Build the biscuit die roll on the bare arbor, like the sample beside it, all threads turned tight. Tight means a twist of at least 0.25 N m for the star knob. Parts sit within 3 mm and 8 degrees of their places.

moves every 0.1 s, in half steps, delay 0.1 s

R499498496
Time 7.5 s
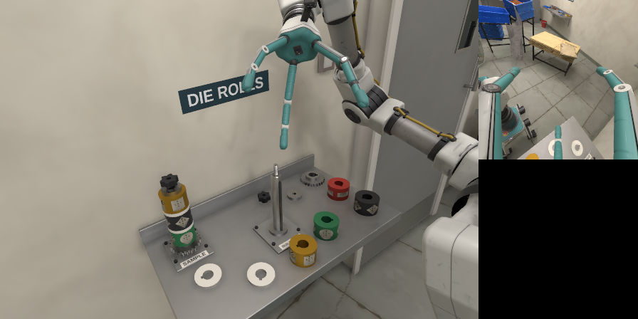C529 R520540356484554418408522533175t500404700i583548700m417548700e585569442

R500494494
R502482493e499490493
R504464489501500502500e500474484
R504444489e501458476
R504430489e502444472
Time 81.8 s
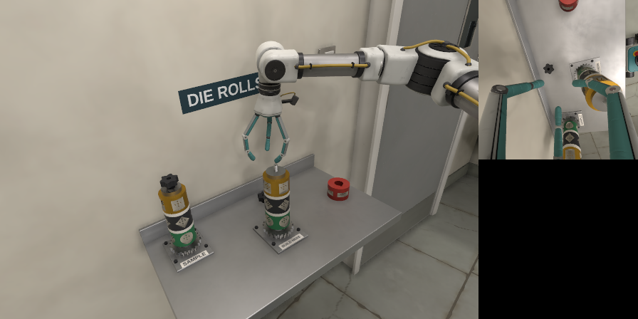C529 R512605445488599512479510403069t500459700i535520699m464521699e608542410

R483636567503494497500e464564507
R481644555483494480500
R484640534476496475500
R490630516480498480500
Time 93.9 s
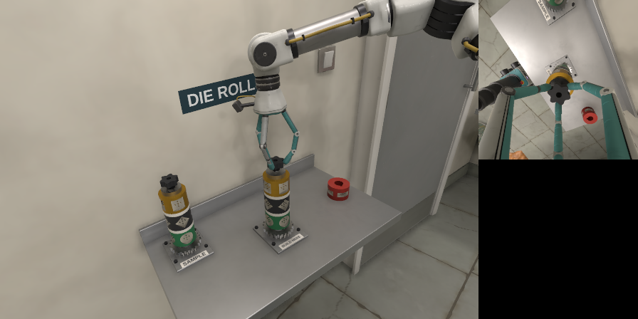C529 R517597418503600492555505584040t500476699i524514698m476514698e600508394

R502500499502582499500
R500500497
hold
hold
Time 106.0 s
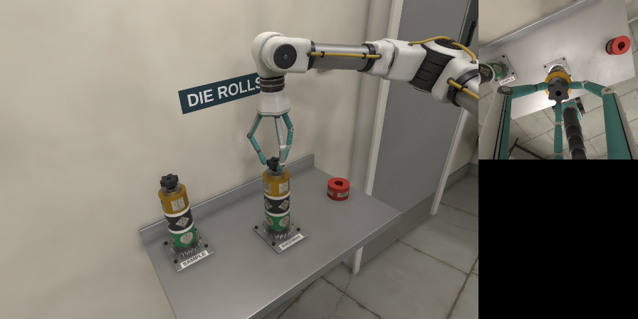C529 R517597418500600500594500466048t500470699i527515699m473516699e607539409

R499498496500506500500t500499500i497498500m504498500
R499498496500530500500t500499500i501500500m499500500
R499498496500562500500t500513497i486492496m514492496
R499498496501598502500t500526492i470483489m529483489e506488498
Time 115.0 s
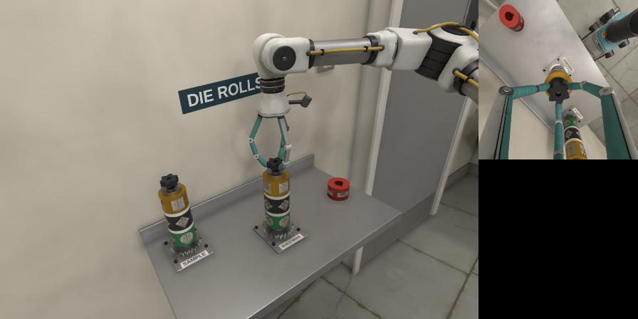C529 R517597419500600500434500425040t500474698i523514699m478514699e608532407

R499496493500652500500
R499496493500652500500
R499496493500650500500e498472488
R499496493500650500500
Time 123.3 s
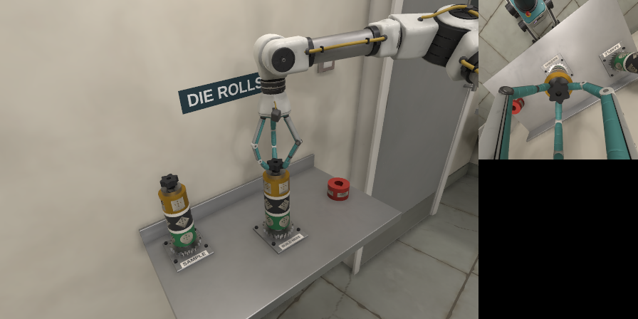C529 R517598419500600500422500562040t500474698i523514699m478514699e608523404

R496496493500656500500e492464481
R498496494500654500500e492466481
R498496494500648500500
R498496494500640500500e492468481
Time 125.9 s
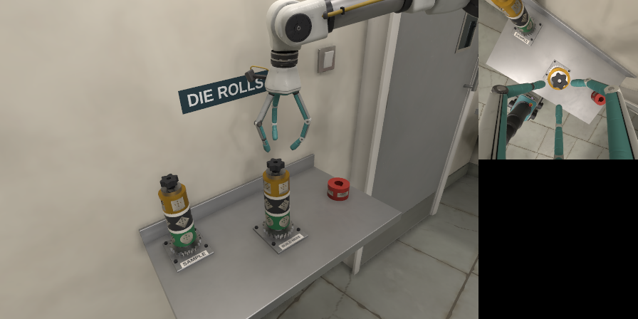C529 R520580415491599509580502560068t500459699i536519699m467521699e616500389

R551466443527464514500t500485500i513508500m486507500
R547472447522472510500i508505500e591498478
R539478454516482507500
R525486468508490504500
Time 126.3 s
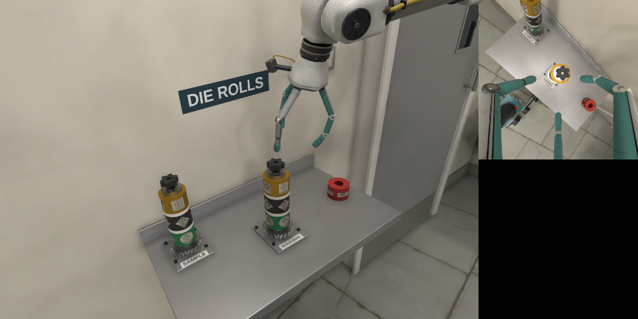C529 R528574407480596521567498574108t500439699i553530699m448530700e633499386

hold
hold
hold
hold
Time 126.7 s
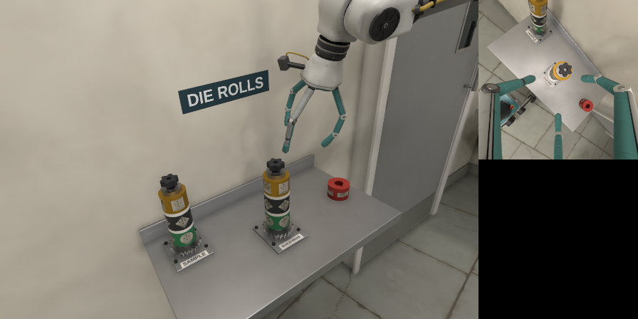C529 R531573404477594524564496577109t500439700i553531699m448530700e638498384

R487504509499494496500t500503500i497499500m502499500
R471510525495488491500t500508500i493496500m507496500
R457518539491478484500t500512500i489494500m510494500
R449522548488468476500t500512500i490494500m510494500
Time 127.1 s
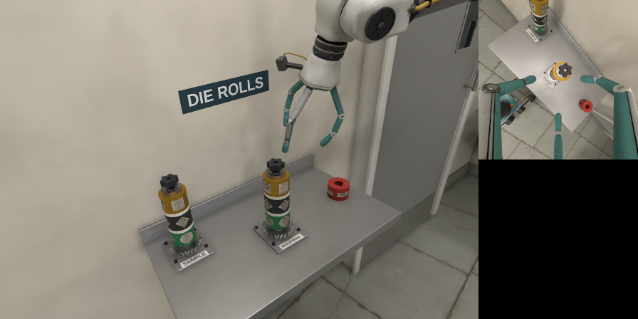C529 R530573405478595522562496578104t500442700i551529699m450529700e636499385

R449526548485460473500t500512500i490494500m510494500
R451532547485456473500t500512500i490494500m510494500
R454540542484456475500t500501500i498499500m502499500e401538534
R460550536482458476500t500510498i488493498m512493498e404542532
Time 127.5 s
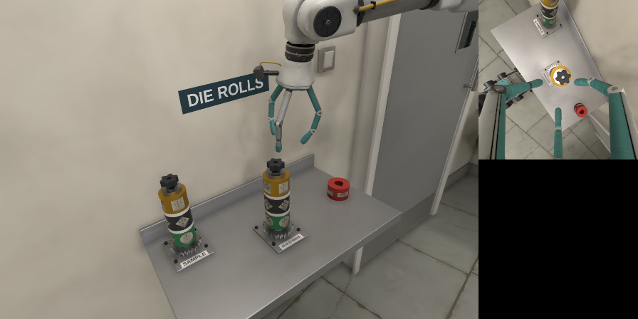C529 R522578413488599512545495589073t500458700i538522699m463522700e622502391

R468566527486464480500t500503500i498499500m502499500e421546530
R479582518488474486500t500505500i496498500m503498500e442548531
R489578509494484492500t500511499i486492498m514492498
R495564504t500500501i500500501m500500501
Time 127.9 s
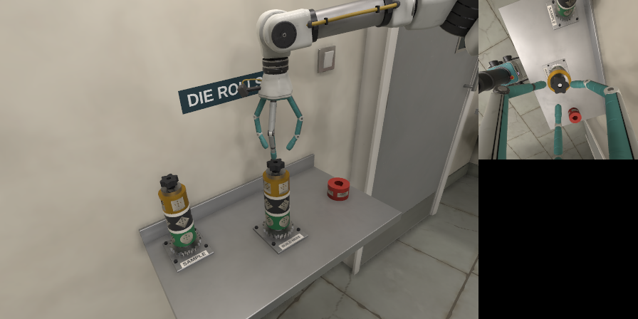C529 R517588417499600501526499597060t500464699i532518699m468518699e608509396

R499542498t500497501m498501501
R499528496t500493501i508505501
Rm497502500
hold
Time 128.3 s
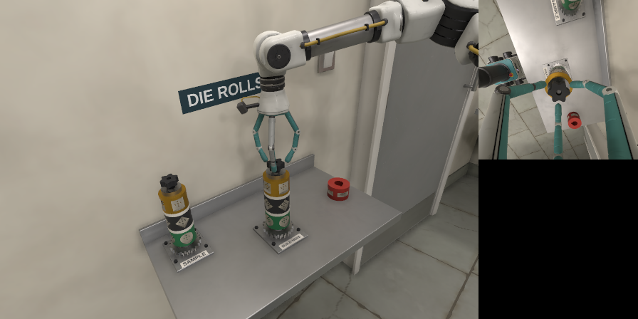C529 R517597418500600500522500597058t500464700i531518700m470517700e606513398

hold
hold
Rt500503500i498499500m503498500
R500498497500502500500t500505500i496497500m505497500
Rt500505500
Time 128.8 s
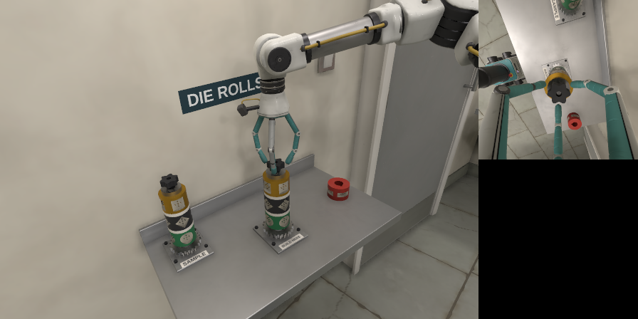C529 R517597418500600500523500597059t500464700i531518699m469518700e606513398

Rt500505500i496498500m505497500
Rt500505500i496498500m505497500
R497498497500504500500t500505500i496498500m505497500
R497498497500516500500t500505500i501500500m501500499
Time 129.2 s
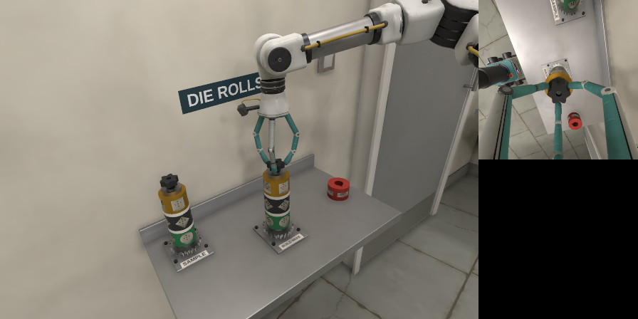C529 R517598418500600500523500597048t500470700i527516699m474515700e606513398

R499498496500532500500t500506498i493496498m509495497
R500498497502546499500t500518494i477487492m525485491
R500498497502554499500t500529489i461479484m538476483e494484490
R497496497500556500500t500532488i457479482m540473481
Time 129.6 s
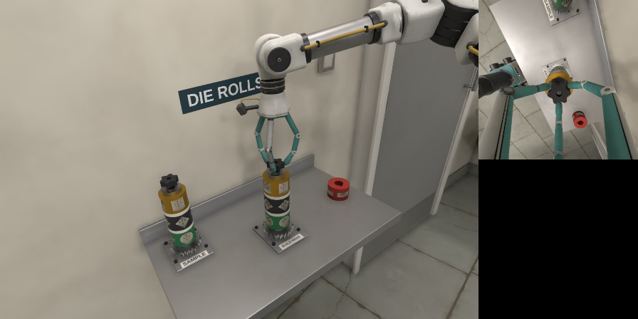C529 R517598418500600500536500593042t500474699i526513699m477515699e606512398

R497496497500558500500i456481482m537472482
R497496500500558500500i454484482m534469482
R496496501501560502500i453488482m531466482
R496496501501560502500i451490482m529465482e494484487
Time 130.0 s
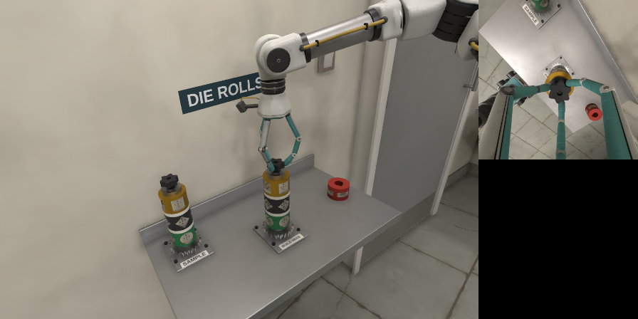C529 R517598418501600499562500579040t500476698i529508698m483519699e605510396

R497496500501558502500
R497496500500544500500i450491482m529463482
Ri450493482m528462482
hold
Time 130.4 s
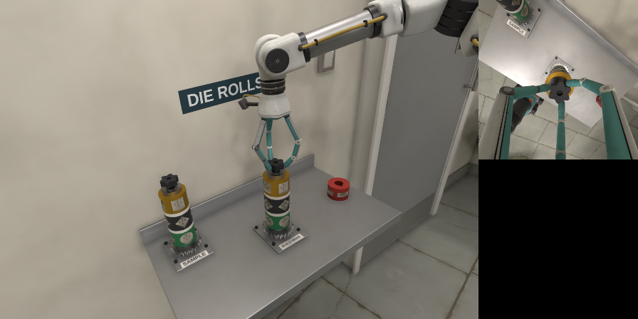C529 R517598418500600500582500558040t500476698i529509698m483519699e604507394

Rt501530489i449494481m528460481
hold
Rt501530489i448495481m528459481
Rt500515496i474493493m518482493
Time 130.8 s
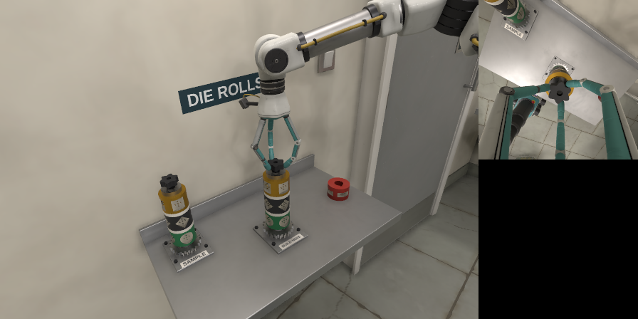C529 R517598418500600500584500555040t500476698i528510698m482518699e604507394

R500496500500502500500t500501500i500499500m501501500
R500482500t500499500i501500500m500501500
R500462500t500499500i501501500m499500500
R503434495505500503500t500499500i501502500m499500500
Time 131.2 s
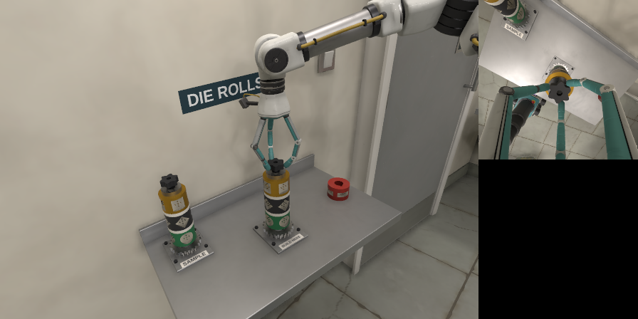C529 R517598418500600500584500554044t500474699i530509699m481520699e604507394

R511408485511492509500t500499500i502502500m499500500e542464478
R524400472517482514500t500491500i506506500m490503500e572456470
R538408458524472519500t500485501i510510501m484504500
R551426443529466522500t500481501i513512501m480506500
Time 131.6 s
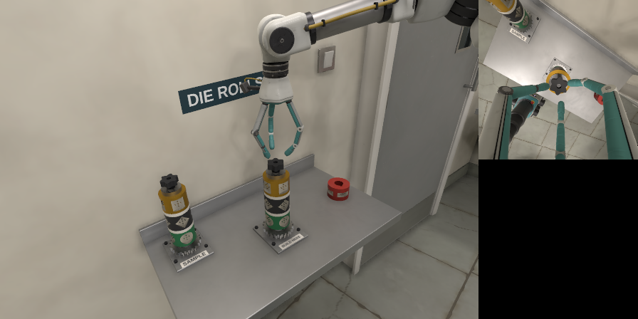C529 R518586417496600504582501557050t500470699i532512699m478520699e609502391

R561442433532464523500t500481501i515512501m482506500
R562456431530468519500t500482500i515511500m483507500
R555468438523476515500t500487500m488506500
R539478454515484508500i504503500
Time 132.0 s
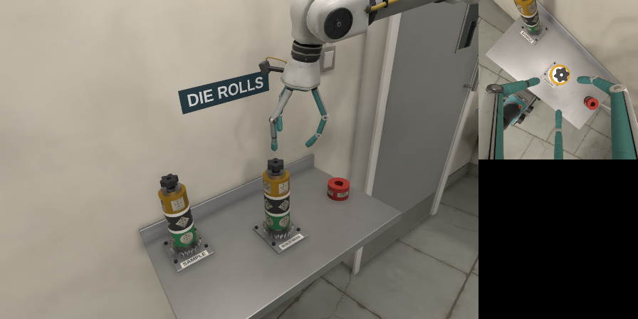C529 R526575409483597518570499571096t500446700i549527700m454527700e629497385

R521488472i500501500m497501500
Re520510504
hold
R499498496
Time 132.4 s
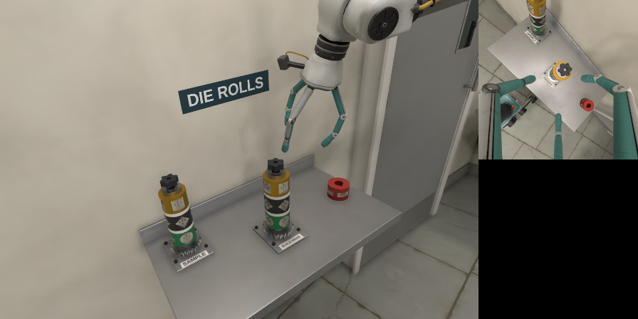C529 R531573404477594524565497576109t500439700i553531700m447531700e638497383

hold
hold
hold
hold
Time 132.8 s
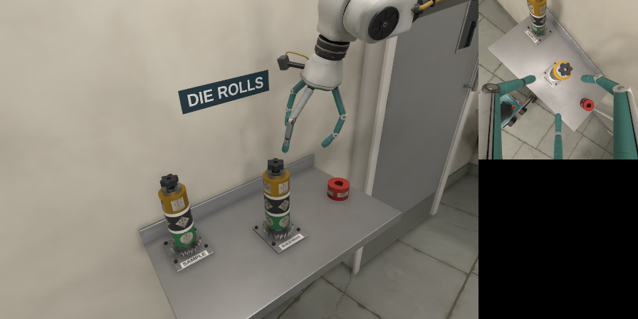C529 R531573404478595523565497576109t500439700i553531700m447530700e638498384

hold
hold
hold
hold
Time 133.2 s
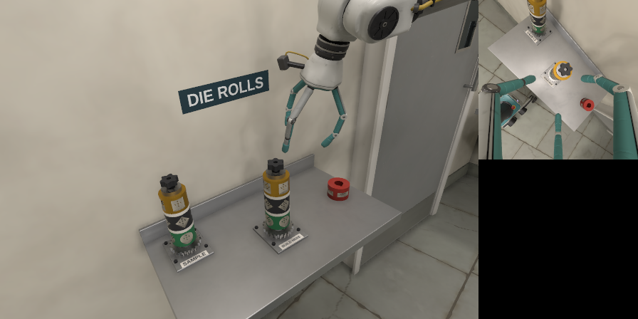C529 R531573404478595523565497576109t500439700i553531700m447530700e638498384

hold
hold
hold
hold
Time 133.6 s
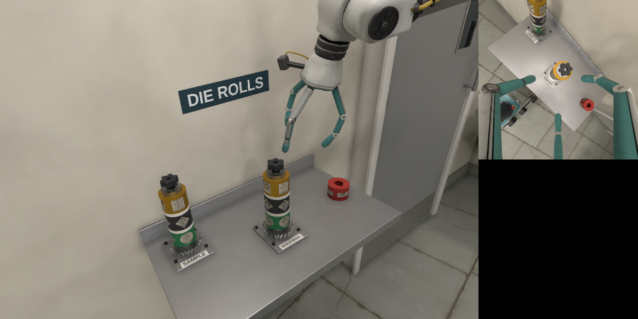C529 R531573404478595523565497576109t500439700i553531700m447530700e638498384

done
